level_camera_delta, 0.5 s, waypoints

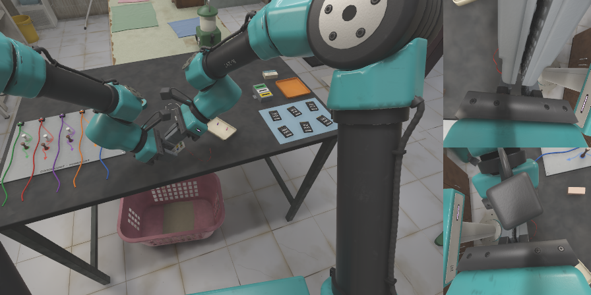R -138 493 449, -73 64 -23, -30 1 95, 4. L -155 552 437, 61 76 20, 30 1 -95, 19. Camera 637, 0 77 64, 100 0 0

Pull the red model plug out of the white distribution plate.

R506496502500500500497 L500500500500499501481
